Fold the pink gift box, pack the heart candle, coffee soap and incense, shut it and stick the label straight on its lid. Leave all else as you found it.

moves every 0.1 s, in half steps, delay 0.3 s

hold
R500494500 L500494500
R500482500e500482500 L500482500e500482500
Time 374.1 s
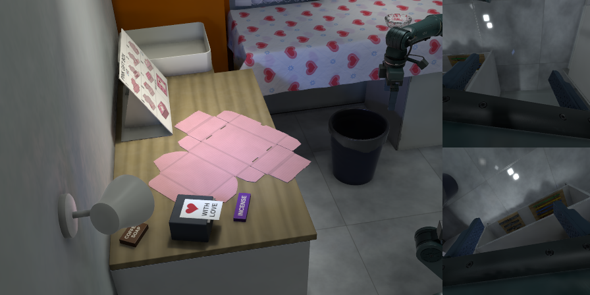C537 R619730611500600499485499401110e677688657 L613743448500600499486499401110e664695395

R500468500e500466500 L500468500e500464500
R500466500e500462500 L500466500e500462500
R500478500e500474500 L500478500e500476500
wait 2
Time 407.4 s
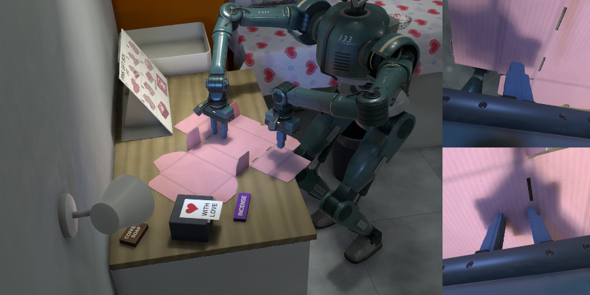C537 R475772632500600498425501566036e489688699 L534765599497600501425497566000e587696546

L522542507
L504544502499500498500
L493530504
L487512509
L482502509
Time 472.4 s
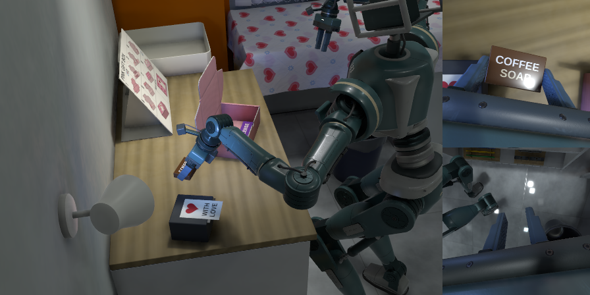C537 R577731709477594476455512588030e664687711 L455744553448584518534500594081e527707484

L558508606
L553508609501498497500e421454591
L545508612501496497500
L538504612
L535508614501496497500
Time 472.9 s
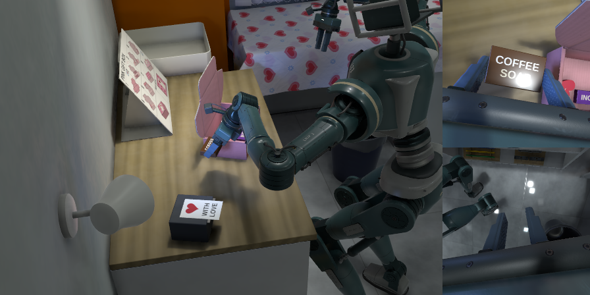C537 R577731709477594476455512588030e664687711 L472745582448584517532500595081e508697501

L533506615501496497500
L531508616
L531506612502498499500e483482629
L527504595502496499500
L521504572
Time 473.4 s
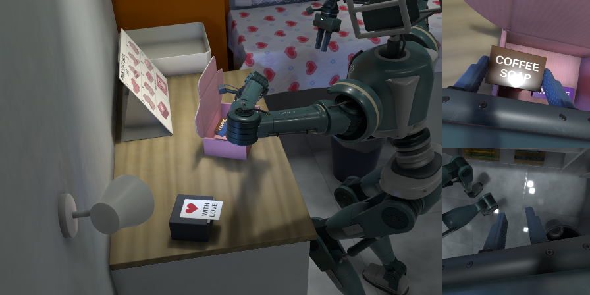C537 R577731709477594476455512588030e663687711 L481747613448584515528500596081e493688536

L510502541
hold
hold
hold
L477518505
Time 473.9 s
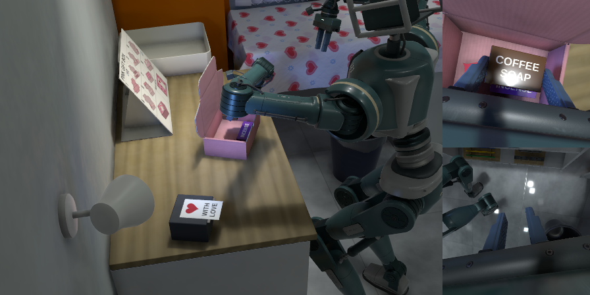C537 R577731709477594476455512588030e664687711 L485748632447584514526500597081e492687554

L457538512
L465562509
L487578502
L498576501e498532516
L500562500
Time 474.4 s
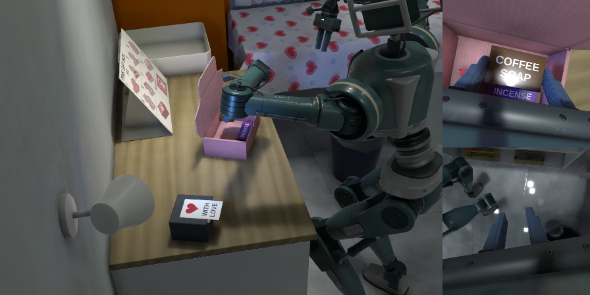C537 R577731709477594476455512588030e664687711 L479753634448584514526500597081e491691555

L502544499
L502532499500500500508
hold
L500504500
hold
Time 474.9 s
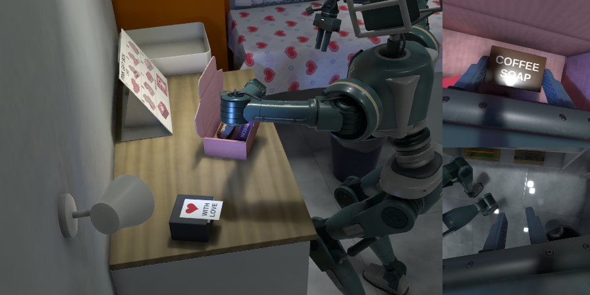C537 R577731709477594476455512588030e664687711 L479770634447584514527500596081e491698558

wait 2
R493496500499498503470 L503476498
R487492502498494504500 L507444496
R484490501499492506500 L514416496500512500500e501454473
R481490501499492506500 L519406492500528500500e502450453
R477488501498490508500 L522418490501546502500e504462437
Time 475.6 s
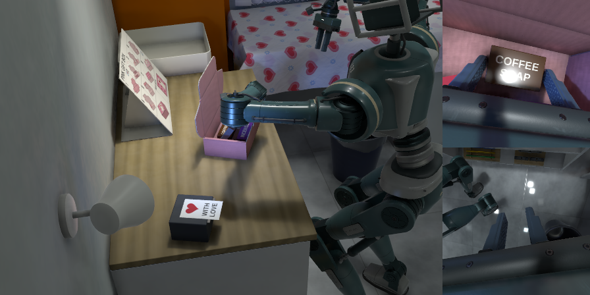C537 R576730709476594475454512588026e663687711 L479768633447584514527500596089e491696556

R472486502498488508500 L526438488502558503500e506476426
R471484503497488509500 L530452487502562503500
R468482502498488511500 L530456487501562502500
R466480503498486511500 L527456487501562502500
R465480502498484511500 L523456487502562503460
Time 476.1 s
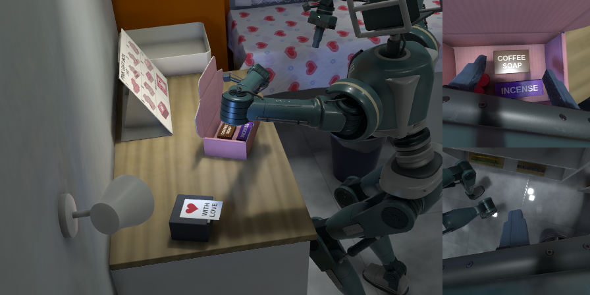C537 R570727709473592471445510583000e658685712 L485747631455583533560500580089e492687539

R465480502496484512500 L523458487502564503460
R466480503496486512500 L520458487503564501460
R466480503498486511500 L516458487503562501460e514498464
R466482503498486511500 L514458488502562503465
R471484503498488511500 L513458487502564503500
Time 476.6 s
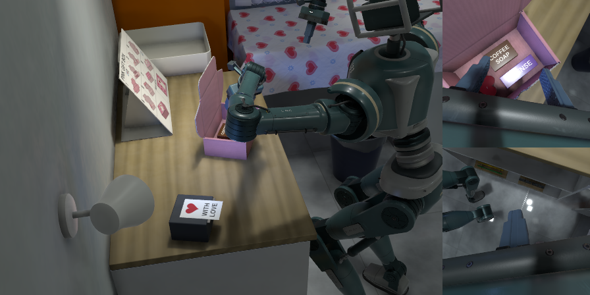C537 R561721710467587464433506574000e650684713 L493736628480582553594501533070e497688522

R473484503497488509500 L510460486501564502500
R477486501498490508500 L507458486501564502500
R478488500500492507500 L507460486503564501500
R484490501499492506500 L508458483503564501500
R487492502498494504500 L506462484501560502500
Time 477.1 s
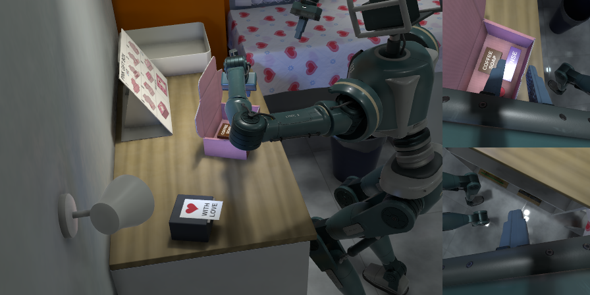C537 R553716710464583457424501565000e643684714 L496724624513582556597501476030e498689519

R491496501 L504476492501538502500
hold
hold
L499502498500500500500
hold
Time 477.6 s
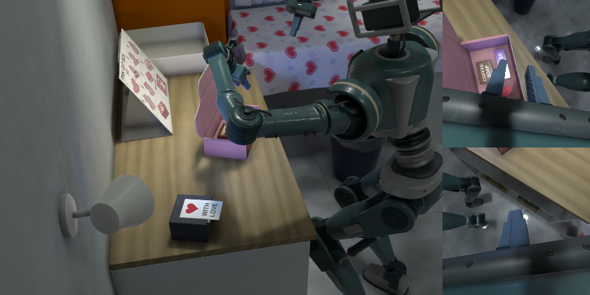C537 R549714711463581455421498561000e640683714 L498715621537581546576502435030e496688525

hold
B500500501
B500499509
B500498523
B500496539
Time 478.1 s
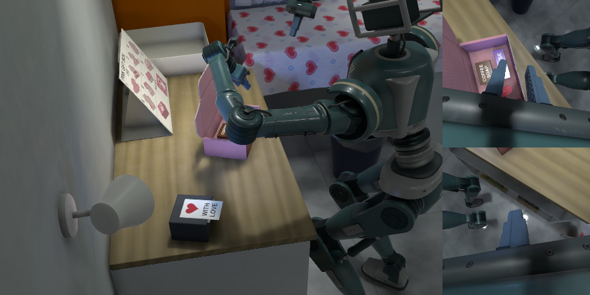C537 R549714710463581455421498561000e640683714 L498715620537581546575502434030e496688525

B501495553
B501494563
B501494568
B500493569
B500494566
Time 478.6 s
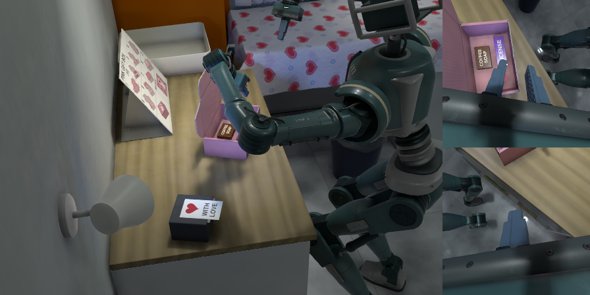C537 R532714701470581449412498548000e621683718 L495715604529581551585502447030e508688509

B500494558
B501495546
B501497532
B500499516
L500500500
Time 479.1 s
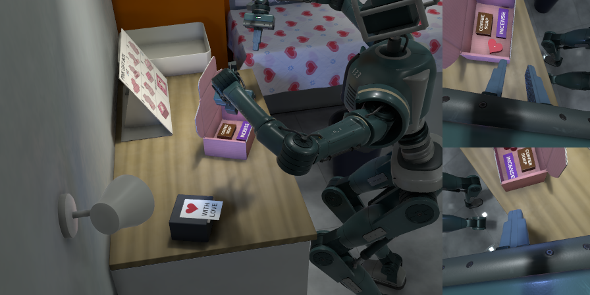C537 R510714682483581444404498527000e592683719 L496715579517581556595502468030e530688489

hold
hold
hold
hold
hold
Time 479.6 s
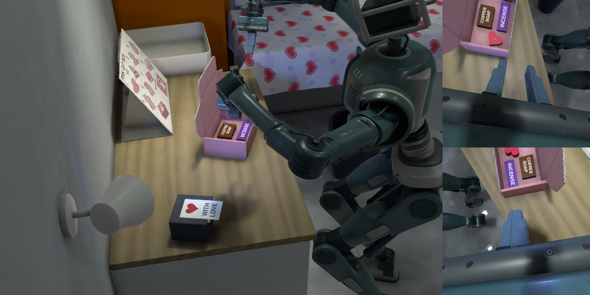C537 R507714679484581443403498524000e589683719 L496715576516581557596502471030e533688487

R473492503 L472496504
R441484505497502499500 L439492509502498499500
R411478499496504501500 L410490512502498496500
R397472489499502506500 L393486516502496496500
R399470464506502516500 L389486521503496498500
R408474441511502524500 L392492526505496497500
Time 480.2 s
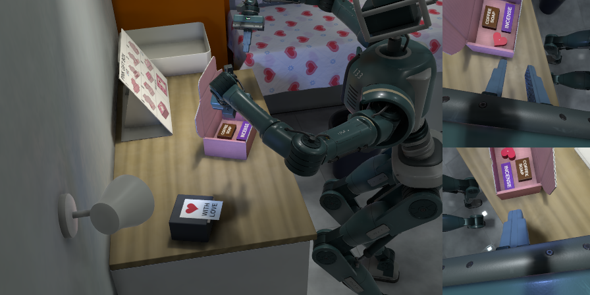C537 R499712680484580442403499525000e578682713 L488714577516580557596502471030e528687494

R426478439512502526500 L420510553509498496500
R442480449512500521500 L452530583514498496500e469516583
R466486470507500514500e488484479 L478536586515498497500e479520559
L492530570513498498500
L498518540509498499500
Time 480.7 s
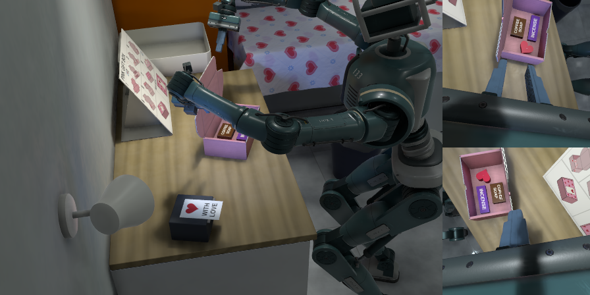C537 R477705669472580447405484526000e565679700 L463712583518577561596499473030e517687514

L498508516
hold
hold
R493502468 L504514514
R484502432 L509528528
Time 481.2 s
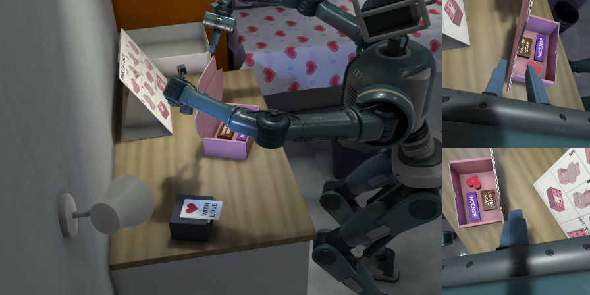C537 R472704665467580449406477525000e563677697 L460719598518571568597500474030e514692523

R475500401 L510538537
R473500391 L510540537500500500486
R476500398 L510540537
R480500420 L509534532500500500474
R490500456 L506520520
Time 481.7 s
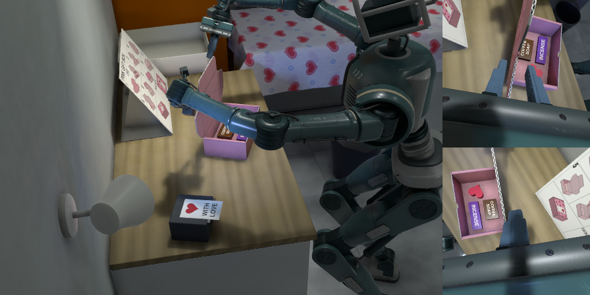C537 R469704649468580449406478525000e557676689 L461725605518571568597500474030e513695525

R497500485
hold
R503500501
R522502497499500496500
R541506492498500489500
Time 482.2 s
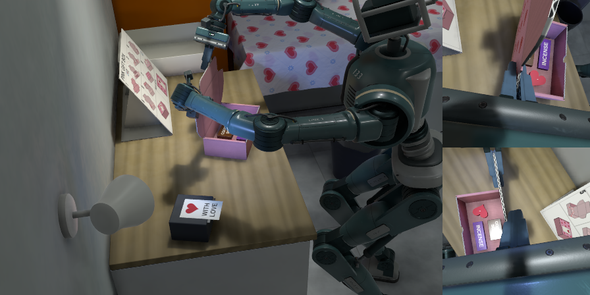C537 R466704635468580449406478525000e554676683 L463731610518571568597500474003e513697527

R551516490494500484500
R552528492494500480500e515498526
R547542495493500476500
R536552500496500476500
R525560505498498482500
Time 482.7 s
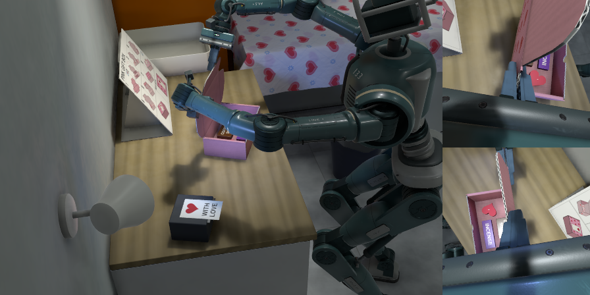C537 R474705633473581447405486526000e558675689 L463731610518571568596502473002e513697527

R513562508
R499562513
R487558516
R481552518
R479542516
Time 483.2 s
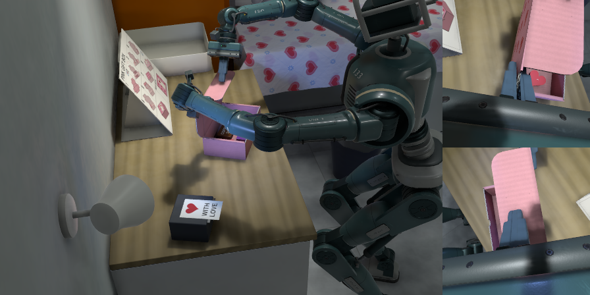C537 R481718632484581444403499526000e558681692 L463731610518571568596501473002e513697527

R487526509
R496518508
R506506513
R515494516 L499502498
R522482519
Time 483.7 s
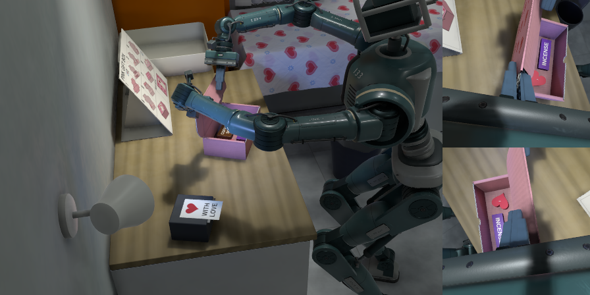C537 R477725635484581444403499525000e556685691 L463731610518571568596501474002e513697527

R524472518502502499525 L501502497500500500528
R522466526503502498500
R522458536506500498500 L499498496
R525448553508500497500 L495480482
R525442570509500496500 L490464463496502501504
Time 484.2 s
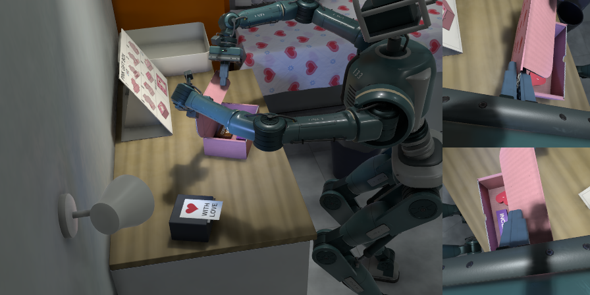C537 R482720638485582445403500526003e560681696 L463731610518571568597500475008e513697527

R507464587516500494500e512474499 L487464448480502506500
R488496601520500494500e497486488 L486474442462500511500
R476518605522500493500 L484486443448500515500
R475526596522500493500 L485496452447500514500
R479538555515500497500 L491500472465500509500
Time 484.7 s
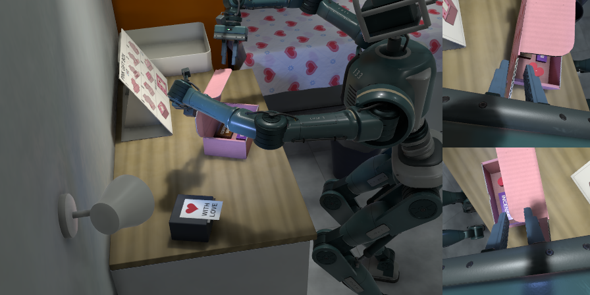C537 R486709657487588454404500526025e564675698 L461725601516578561596500474025e514690526

R487546516509500499500
R493532500
hold
L500500500
hold
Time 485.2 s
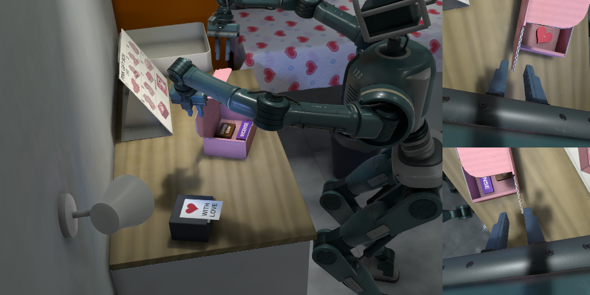C537 R481718672491593465404500526025e560678694 L458723592509593535597500474025e514683531

R499502498 L500502500
R494520492500498500500 L501512504
R491538487500496500500 L502522511500498500500
R490544485 L503528512
R494538487500500500475 L502526511500498500475
R497522492 L502516506
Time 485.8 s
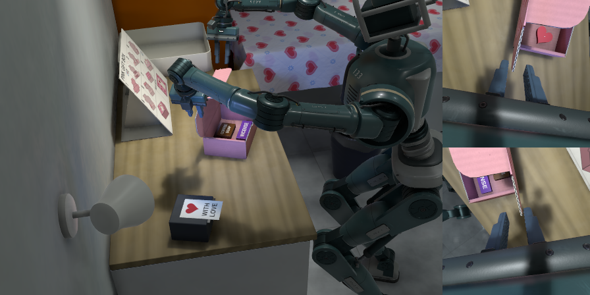C537 R480721671491593466403500526025e559680694 L459725593509593535597500474025e514684531

hold
hold
R500500500
hold
R502500499498504501500 L502500499500496500500
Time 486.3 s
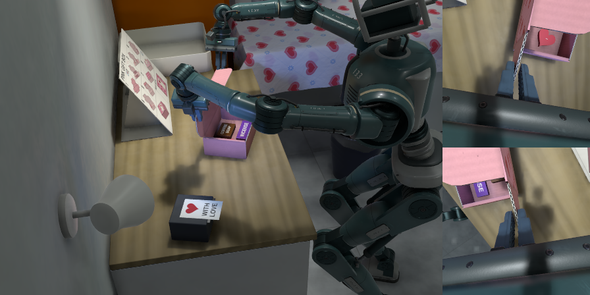C537 R479728669491594466403500525003e558683694 L459729595509593535597500476003e514686531

R510500493498526501500 L513498498500474500500
R519500490498552501500 L523498499499448498500e514476445
R523500485498564501500e548466540 L530498502499436498500e518468447
R521500481498566501500 L529498505499434496500
R519500478499566503500 L527500508499432496500
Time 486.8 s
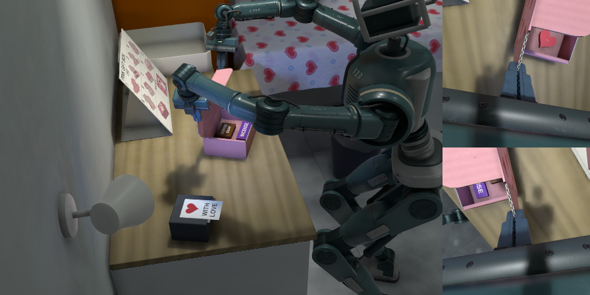C537 R480728668486594467408500538002e563680699 L460729595503593536599501489002e515684524

R516500477499566503500 L528500513499432496500
R513500477499566503500 L527500516499434496500
R509498475499566503500 L525500517498436494500
R506498472499566503500e498450465 L523500521498436494500
R503498472499566503500 L521502524498434494500
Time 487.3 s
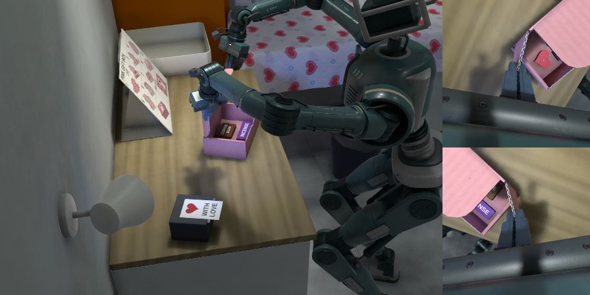C537 R486728664470594481448500585002e572670702 L467729596481593531587501550002e520675517

R498498472502564503500 L519502526498434494500e505462554
R497500473501564504500e478478457 L518502527499436496500e507464560
R498502472501560509500e481484460 L518506524502440499500e507470558
R502506474504552514500e486480461 L522508522505448504500
R513512477508536523500e498478475 L530516513507464514500
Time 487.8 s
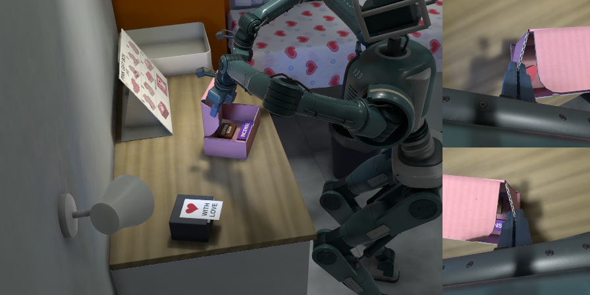C537 R488728657466594503508500600002e569660692 L472729601465593514541501591002e522664528

R524520479513518534500e508490497 L538524503508482526500
R531528485517504537500e507510514 L539532493505496533500e512484499
R532532491513490534500e507530536 L533534488508510533500e496510479
R531534492512486533500e499538534 L531538489507512532500e483530478
R528536491513488534500e488550529 L529538490508510533500e472548487
